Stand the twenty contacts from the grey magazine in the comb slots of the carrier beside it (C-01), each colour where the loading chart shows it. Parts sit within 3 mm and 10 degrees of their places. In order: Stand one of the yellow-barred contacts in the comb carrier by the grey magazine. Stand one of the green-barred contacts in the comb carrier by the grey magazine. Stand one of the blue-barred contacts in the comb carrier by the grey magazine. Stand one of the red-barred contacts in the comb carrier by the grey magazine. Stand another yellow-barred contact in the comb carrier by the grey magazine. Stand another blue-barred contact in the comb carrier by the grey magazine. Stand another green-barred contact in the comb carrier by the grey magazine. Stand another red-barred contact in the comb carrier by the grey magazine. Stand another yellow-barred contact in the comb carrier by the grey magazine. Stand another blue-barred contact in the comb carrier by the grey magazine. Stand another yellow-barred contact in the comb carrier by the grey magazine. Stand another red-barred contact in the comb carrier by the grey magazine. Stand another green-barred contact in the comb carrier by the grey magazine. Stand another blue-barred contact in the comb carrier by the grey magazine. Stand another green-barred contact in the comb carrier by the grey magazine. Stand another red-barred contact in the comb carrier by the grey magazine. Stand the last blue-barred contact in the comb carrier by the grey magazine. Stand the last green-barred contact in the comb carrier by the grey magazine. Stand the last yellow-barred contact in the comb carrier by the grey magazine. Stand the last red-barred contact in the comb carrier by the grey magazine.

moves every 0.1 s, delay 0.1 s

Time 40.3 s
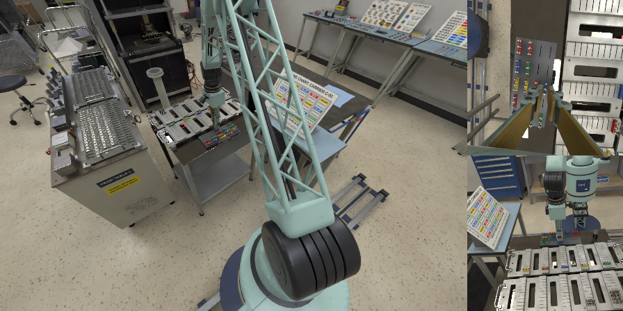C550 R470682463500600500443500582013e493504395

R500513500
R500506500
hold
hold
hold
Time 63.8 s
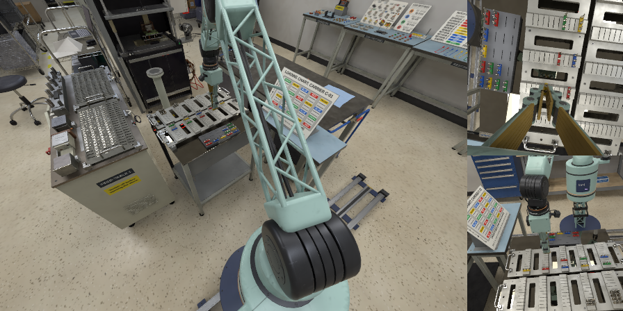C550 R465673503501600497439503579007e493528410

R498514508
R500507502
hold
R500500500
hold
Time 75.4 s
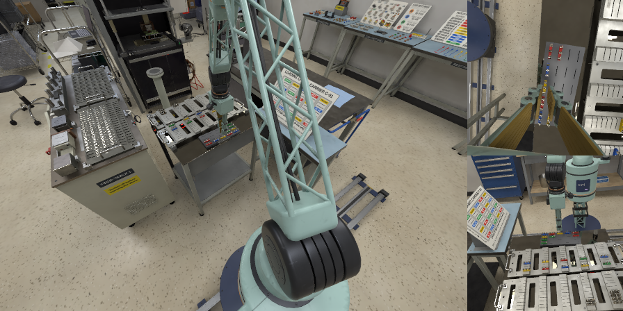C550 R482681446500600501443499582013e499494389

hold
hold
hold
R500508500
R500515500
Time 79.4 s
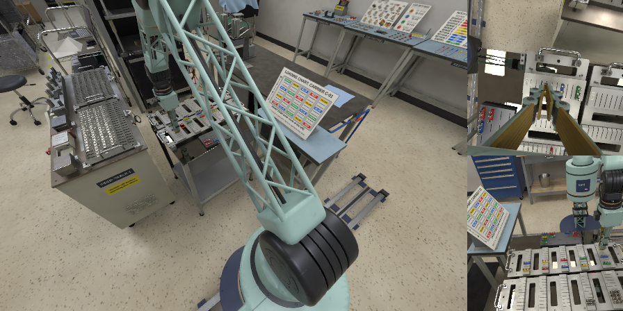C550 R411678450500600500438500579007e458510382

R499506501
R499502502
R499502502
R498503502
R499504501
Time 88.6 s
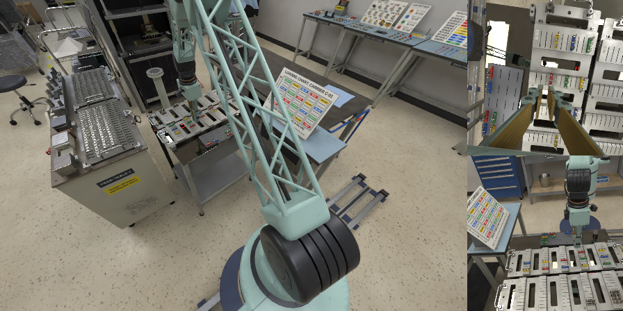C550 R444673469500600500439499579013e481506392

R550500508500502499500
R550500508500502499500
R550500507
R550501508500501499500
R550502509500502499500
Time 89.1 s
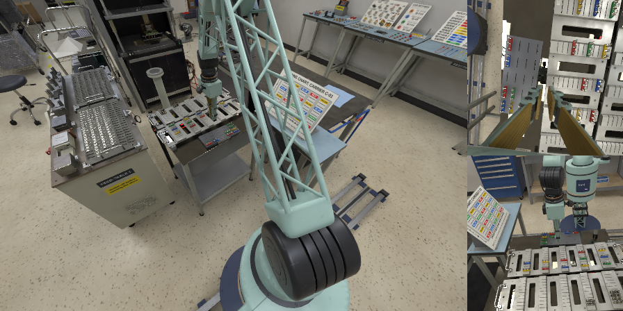C550 R471673474499600500441499581013e498503396

R545507507
R537515505500501499500
R524519504500501498500
R511516502500501498500
R503510501
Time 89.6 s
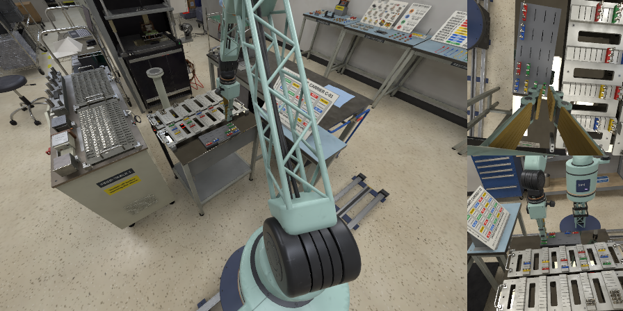C550 R491680477499600500443500582013e507507401

R500505500
hold
hold
hold
R500507500
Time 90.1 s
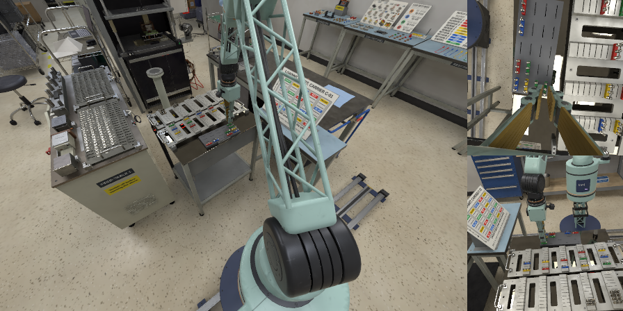C550 R491682477500600500443500582013e507508401

R501514500
R501514500
R500506500
hold
hold
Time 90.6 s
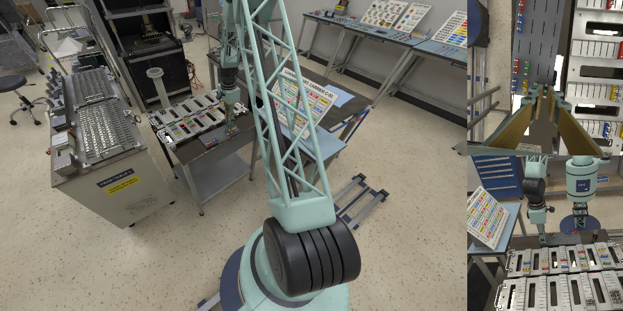C550 R491686477500600500443500582013e507511403

R500500500500500500487
hold
hold
hold
hold
hold
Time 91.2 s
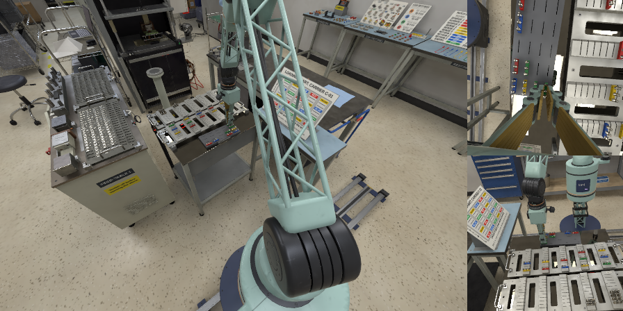C550 R491686477500600500443500582007e507511403

hold
R500498500
R500494500
R500482500
R497472500
R484466502500499500500
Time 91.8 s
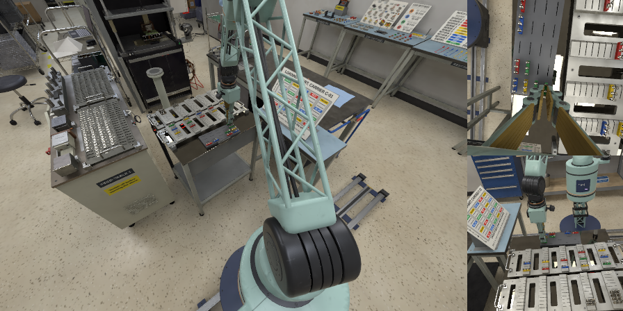C551 R491681477500600500443500582007e507506400

R468470504499498500500
R455482507499498499500
R449494508499498500500
R447502508500498500500
R448503507501497501500
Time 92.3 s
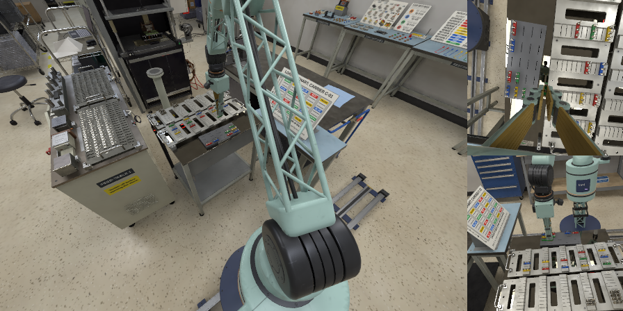C551 R470670480501600499441501580007e494507397

R455510506
R465516505501498502500
R479517503
R491514501
R498508500
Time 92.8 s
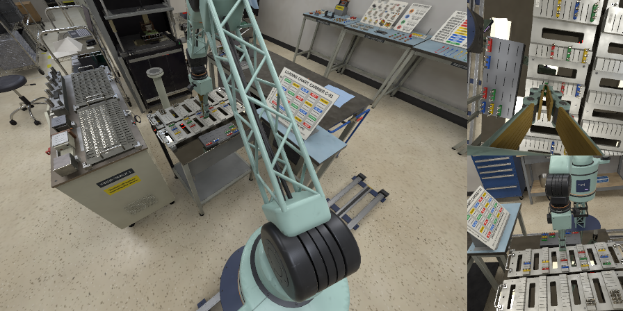C550 R452676482501600500438501579007e484515399

hold
R501500500500500500500
hold
hold
R500504500
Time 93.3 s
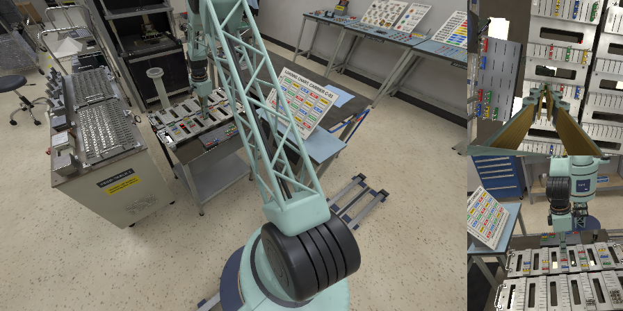C550 R452678482500600500438500578007e484515400

R500507500
R500506501
R500502501
R499502503
R498503503
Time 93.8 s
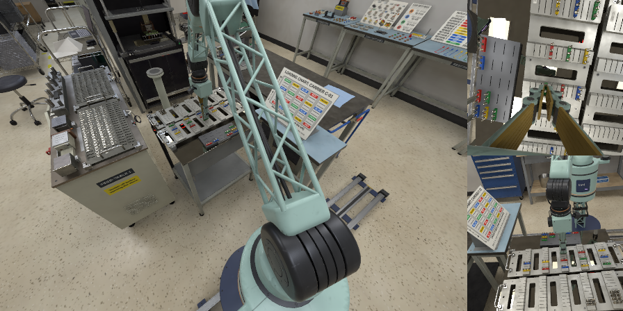C550 R451679483500600500438500578007e484517401

R499504501
R500503500
R501502499
R501502499
R500502500
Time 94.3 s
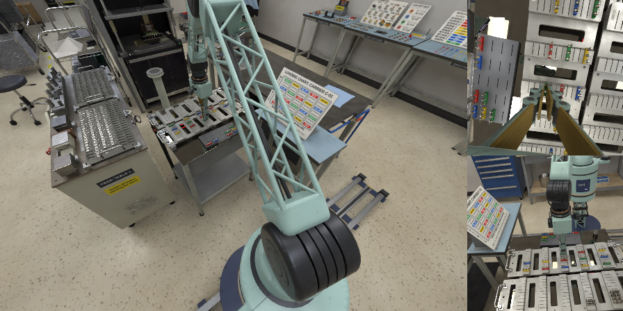C550 R451681483500600501438500578007e484518401

hold
hold
R500500499500500500514
R500500499500500500506
hold
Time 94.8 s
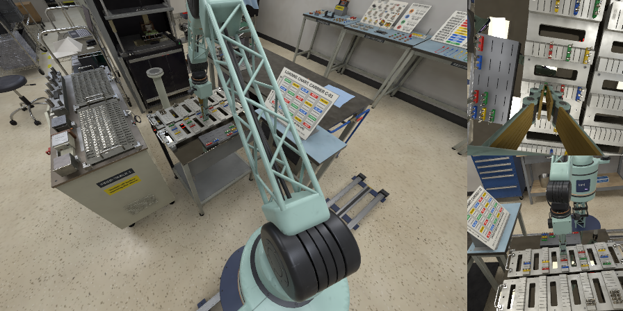C550 R451681483500600500438500578007e484518401

hold
R500497500
R500490500
R508484497
R521481491500501500500
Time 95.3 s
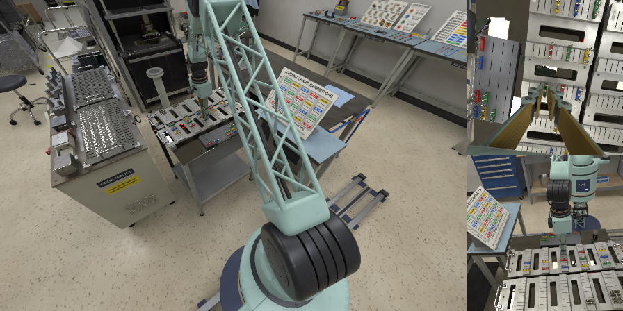C550 R452679483500600500438500578013e485515399

R533485485
R540491482499501500500
R543498481499502500500
R544500481
R544500480499501499500
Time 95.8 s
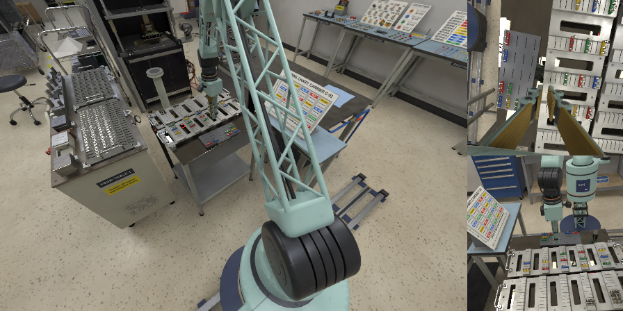C550 R471674474499600501440499580013e498502395

R544499481498502499500
R543501481
R543503481499502499500
R539509483
R532515486
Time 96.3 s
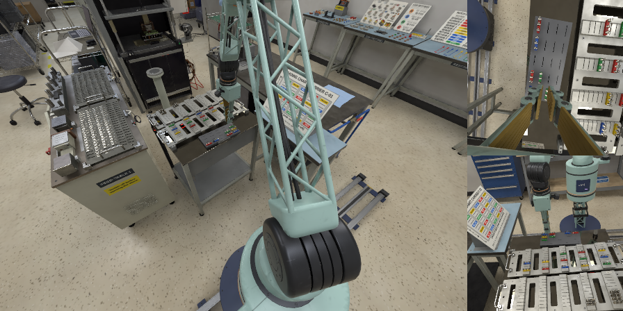C550 R495674464499600501443498582013e511496393

R521518491499501498500
R509515495
R502509498
R500504500499500499500
hold
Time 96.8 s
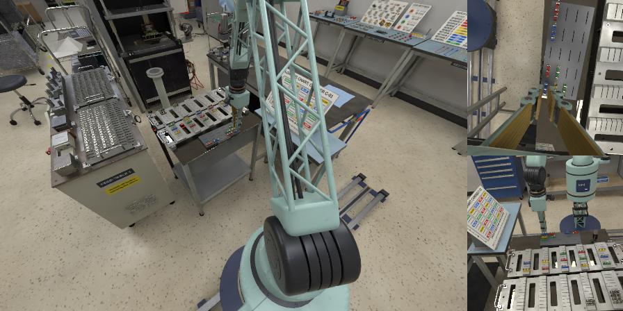C550 R502681460500600500443500582013e514498396

hold
hold
R500508500
R500515500
R500514501
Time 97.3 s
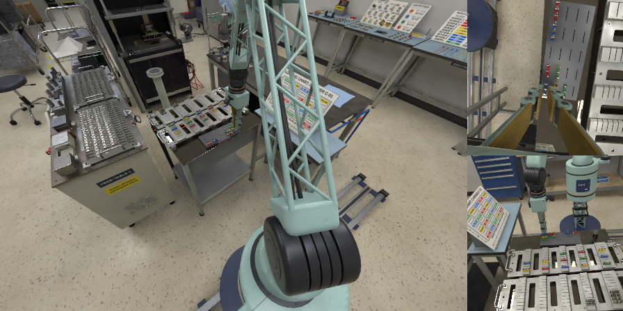C550 R502684460500600500443500582013e513501398

R500505501
R500501500
R500501500500500500487
hold
hold
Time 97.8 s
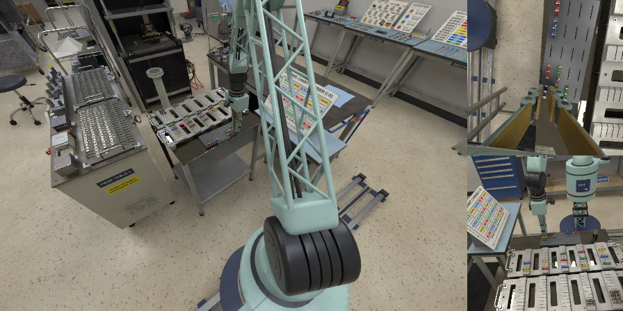C550 R502686460500600500443500582013e513502398

hold
hold
hold
hold
R500498500
R500493500
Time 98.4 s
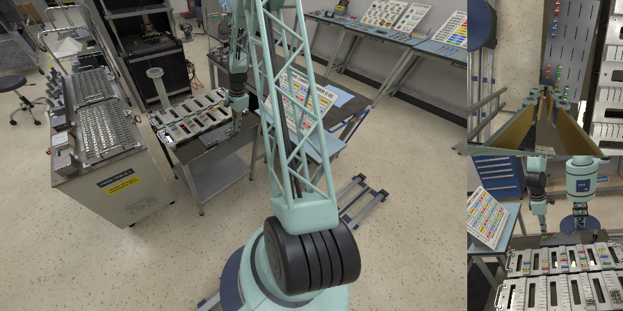C550 R502686460500600500443500582007e513502398

R500482500
R498473502
R490468511500499500500
R481471523499498500500
R474481533499498500500
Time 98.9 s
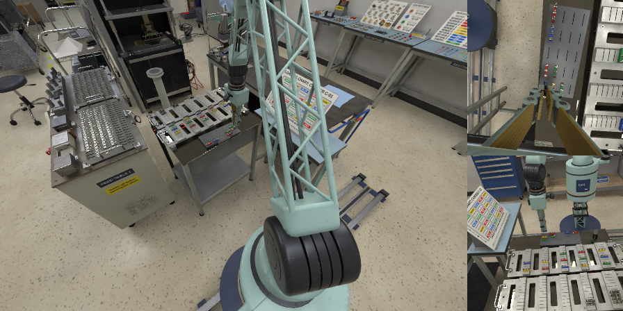C550 R499674464500600501443499582007e512495393

R469492538500498500500
R467500540
R467501540501499500500
R466503540502498501500
R467505539502498501500
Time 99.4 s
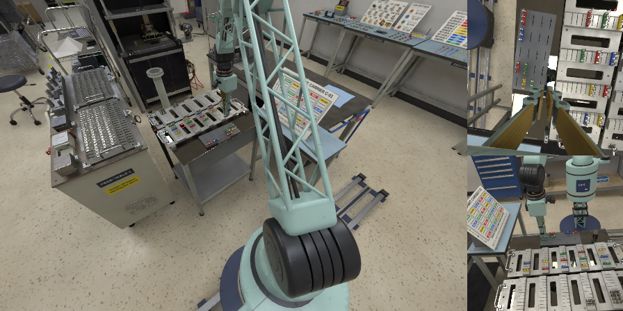C550 R483670484501600498440502580007e502509401

R472511534502498501500
R478517527
R487518516
R495514506503499502500
R499507501
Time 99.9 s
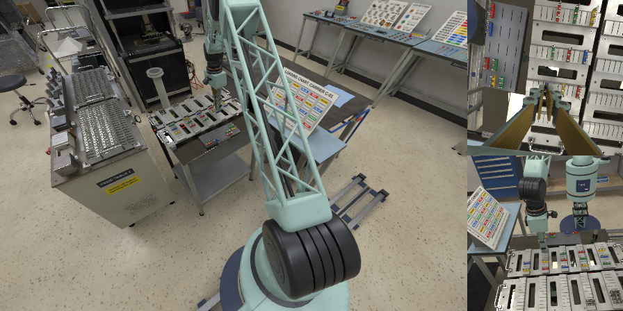C551 R471677498501600498438502579007e496522408

R500502500
hold
hold
R501504500
R500508500
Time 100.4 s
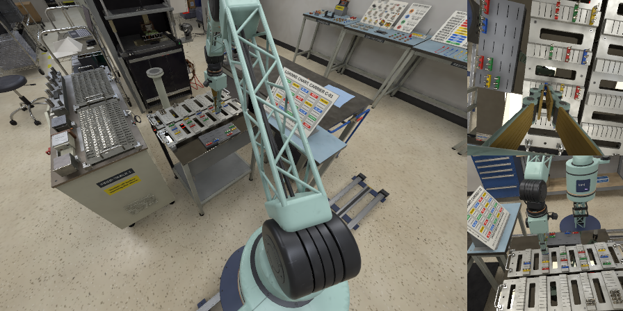C550 R471678498500600500438500578007e497522408

R499507501
R499502502
R499502502
R498502502
R499503501
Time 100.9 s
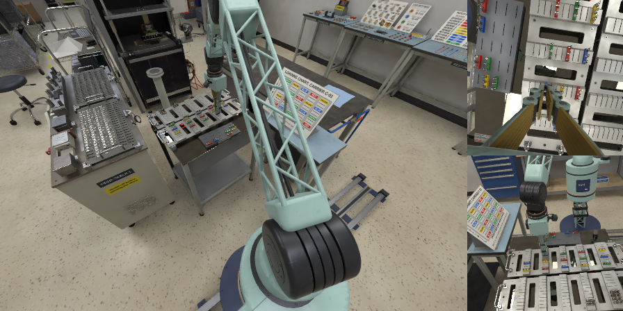C550 R471680499500600500438500578007e496523409

R500503500
R500504500
R500504499
hold
hold
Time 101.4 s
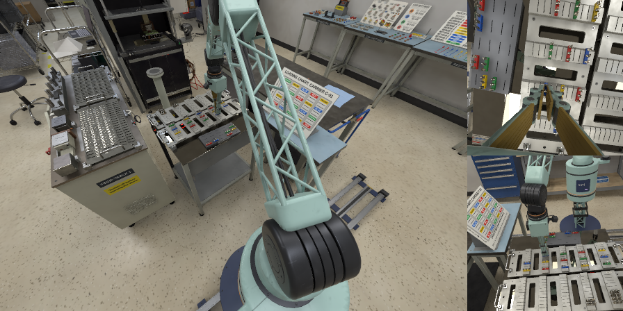C550 R471681498500600500438500578007e496524409

hold
R501500500500500500515
R501500500500500500506
hold
hold
R500499500
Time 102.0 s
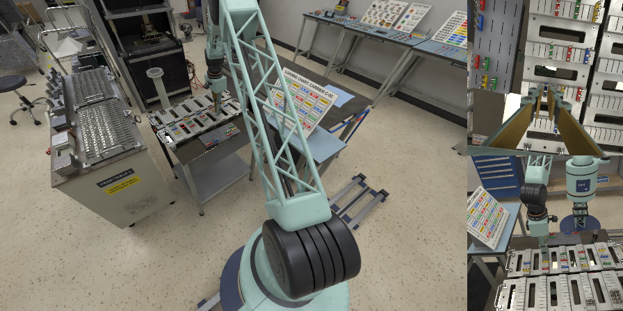C550 R471681498500600500438500578013e496524409

R500493500
R501487498
R510482488500501500500
R521482477500502500500
R528487468500502500500
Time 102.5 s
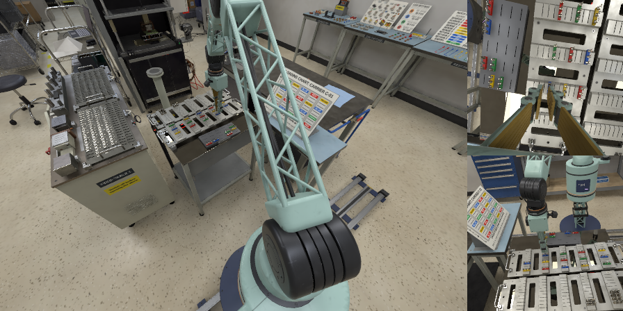C550 R475675493500600501439499579013e499515405

R531495465499502500500
R532501463498502499500
R531504464498503499500
R526511470
R520518478498502499500
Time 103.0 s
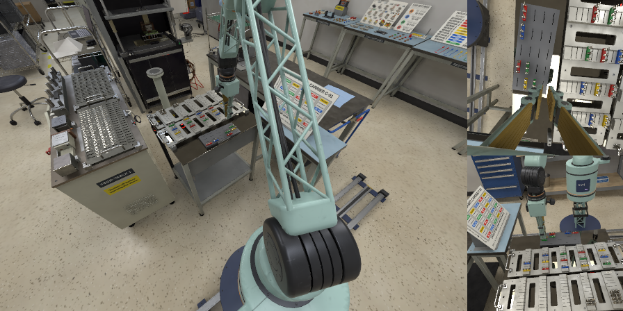C550 R492676475499600502442498581013e508502398

R511519487
R504514495
R501506499
R500502500
hold
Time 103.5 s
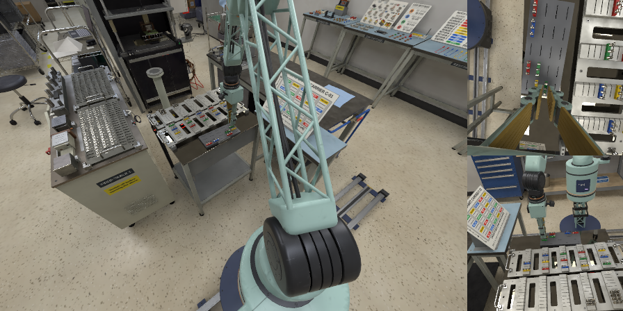C550 R495682471500600500443500582013e509504400

hold
R500508500
R500514500
R500513501
R500506500
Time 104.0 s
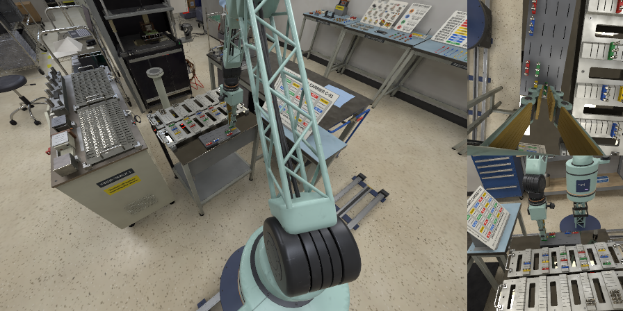C551 R495686471500600500443501582013e509507401

hold
hold
R500500500
R500500500500500500487
hold
hold
